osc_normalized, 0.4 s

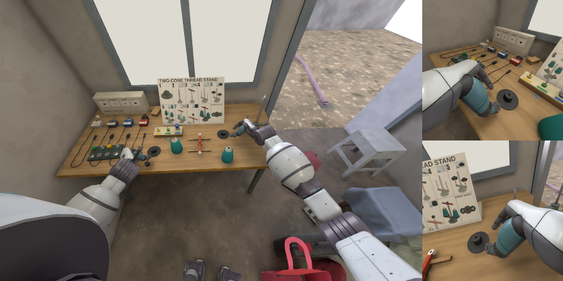R 767 3 55, 11 65 -75, 99 -16 0, 27, tips 22 26 153, 22 91 154, 9 54 93. L 493 469 56, 58 -16 -80, -27 -96 0, 26, tips 21 -26 153, 22 -90 155, 9 -55 92. Base. Camera 116 15 753, 61 13 -78, 20 -98 0

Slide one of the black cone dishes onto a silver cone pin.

[0.009, 0.078, -0.032, 0.000, 0.000, 0.000, 0.55, 0.000, 0.000, 0.000, 0.000, 0.000, 0.000, 0.000, 0.000, 0.000, 0.000, 0.000, 0.000, 0.000, 0.000, 0.000, 0.55, 0.000, 0.000, 0.000, 0.000, 0.000, 0.000, 0.000, 0.000, 0.000, 0.000, 0.000, 0.000]
